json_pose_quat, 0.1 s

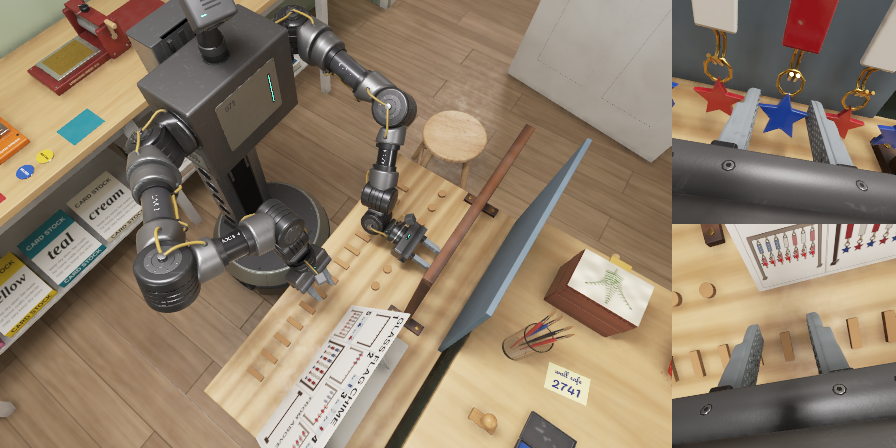R 542 -242 142, 43 -1 -90, -1 -100 1, 42. L 741 21 87, 98 1 -17, 1 -100 -1, 44. Base. Camera 767 -461 1143, -28 35 -90, 80 59 -2
{"right": {"position": [0.542, -0.242, 0.142], "rotation": [0.004, 0.976, -0.003, 0.219], "gripper": 0.042}, "left": {"position": [0.741, 0.021, 0.087], "rotation": [0.008, -0.766, -0.002, -0.643], "gripper": 0.044}, "base": [0.000, 0.000, 0.000]}

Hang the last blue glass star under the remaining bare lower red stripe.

{"right": {"rotation": [0.004, 0.976, -0.004, 0.219]}, "left": {"position": [0.743, 0.020, 0.082], "rotation": [0.008, -0.750, -0.002, -0.662], "gripper": 0.059}}
